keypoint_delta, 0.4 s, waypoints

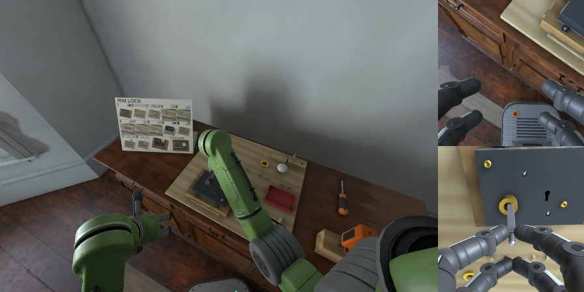R 21 587 386, 13 97 22, -88 1 47, 4, tips 19 -9 146, 18 11 146, -18 7 146, -18 -5 147. L -202 543 178, -5 91 42, 99 0 12, 58, tips 18 37 147, 18 -37 147, -18 -37 147, -18 37 147. Base. Camera 1694, 0 73 68, 100 0 0

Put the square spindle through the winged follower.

R503503495496498509504498505t500507497i500490496m500491496r500510495 L500500500496500500505500501i500500500m500500500r500501501 B500500500
